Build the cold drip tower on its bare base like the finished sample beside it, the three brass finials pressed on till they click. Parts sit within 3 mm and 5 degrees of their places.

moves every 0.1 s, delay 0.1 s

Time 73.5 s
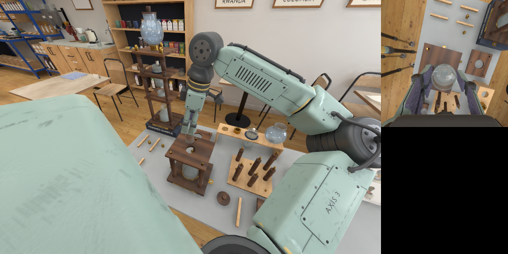C542 R499575340482598502514500599052e580549294 E548542

R500500500500500500500
hold
hold
R501500491
R502500482
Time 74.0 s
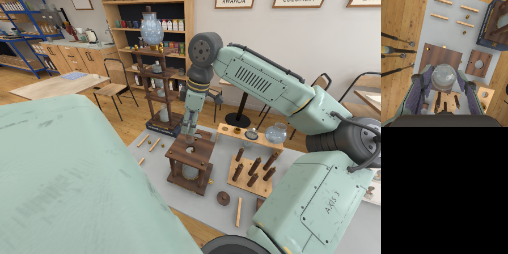C542 R499575340482598502514500599052e580549294 E548542

R502503481
R502506486
R501510492
R501511497499500500500
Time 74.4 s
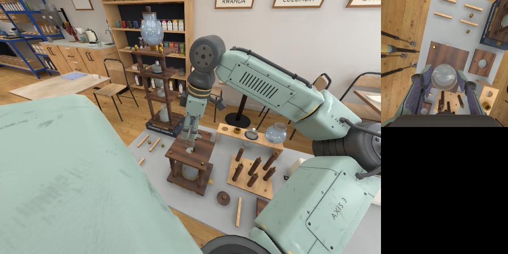C542 R499577333482598503514500599052e583551291 E548542

R500513500
R500515501e502505499
R499520500e503506498
R500526500
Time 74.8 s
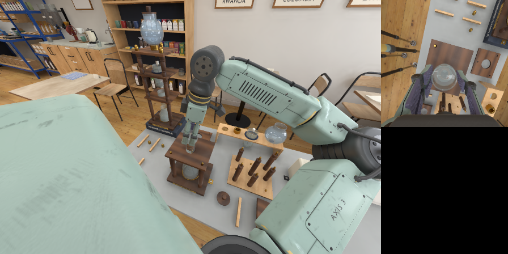C542 R499583333482598502514501599052e585554290 E548542

R500528500
R500528500
R500521500
R500515500
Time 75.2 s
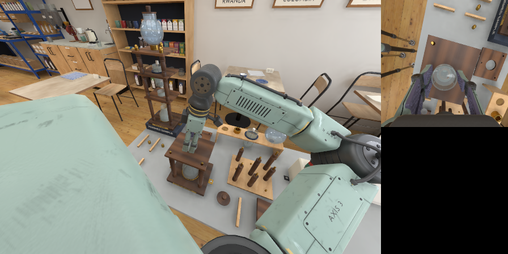C542 R499594332482598502514501599052e586560290 E548542

R500507500
R500503500
hold
hold
R500501500500500500515
